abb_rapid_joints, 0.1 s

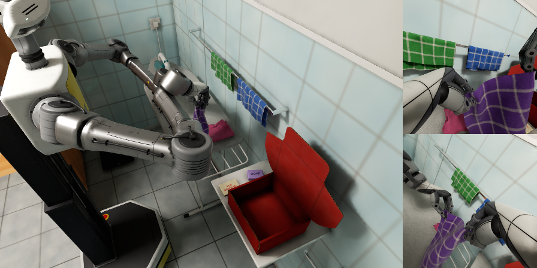R joints 70 58 -75 136 38 -69 75, 575 -64 325, 9 5 -99, 89 45 11, 0, tips 18 48 132, 25 59 135, 7 58 135, -11 54 131. L joints 46 55 -76 112 -10 -24 132, 618 53 223, 7 -76 -64, -99 5 -17, 0, tips 19 -49 132, 25 -62 135, 6 -58 134, -11 -56 132. Torso joints 897. Base. Camera 283 -881 999, 24 67 -70, 92 -39 -6
T_ROB_R: MoveAbsJ [69.9,57.9,-74.9,135.8,37.7,-69.2,75.4], vmax, fine, tool0;
T_ROB_R: g_MoveTo 0.0;
T_ROB_R: Set_thumb [18.3,48.3,132.5];
T_ROB_R: Set_index [25.0,59.0,135.3];
T_ROB_R: Set_middle [6.5,58.1,134.6];
T_ROB_R: Set_ring [-11.1,53.5,131.5];
T_ROB_L: MoveAbsJ [45.5,55.1,-75.7,111.7,-9.7,-23.8,132.1], vmax, fine, tool0;
T_ROB_L: g_MoveTo 0.0;
T_ROB_L: Set_thumb [18.5,-49.2,132.0];
T_ROB_L: Set_index [25.1,-61.8,135.1];
T_ROB_L: Set_middle [5.8,-57.7,133.9];
T_ROB_L: Set_ring [-11.2,-56.3,131.6];
Set_torso [897.3];
Set_base [0.0,0.0,0.0];

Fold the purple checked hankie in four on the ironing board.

T_ROB_R: MoveAbsJ [68.7,59.0,-75.0,136.6,37.0,-67.4,73.6], vmax, fine, tool0;
T_ROB_R: Set_thumb [19.2,63.8,125.6];
T_ROB_R: Set_index [22.6,47.2,130.5];
T_ROB_R: Set_middle [6.3,53.6,132.5];
T_ROB_L: MoveAbsJ [53.2,58.9,-83.3,114.4,-6.5,-23.8,127.6], vmax, fine, tool0;
T_ROB_L: Set_thumb [19.4,-62.1,125.9];
T_ROB_L: Set_index [23.1,-49.8,131.1];
T_ROB_L: Set_middle [5.8,-54.1,132.2];
T_ROB_L: Set_ring [-11.2,-55.3,131.6];
